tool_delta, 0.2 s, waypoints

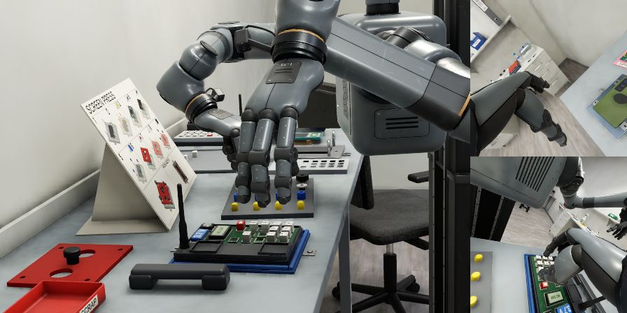R 7 334 1309, 24 96 -12, 67 -25 -69, 15, tips 17 25 123, 25 68 125, 6 44 74, -13 40 66. L 31 211 784, 1 100 -2, 41 1 91, 96, tips 17 13 122, 29 -106 123, 6 -107 125, -18 -107 121. Base. Camera 460, -1 23 97, 100 6 0

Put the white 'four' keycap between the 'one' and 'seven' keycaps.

R531445489501496517499t500500500i501500500m500499499r500500500 L500500500t500500500 B500500500
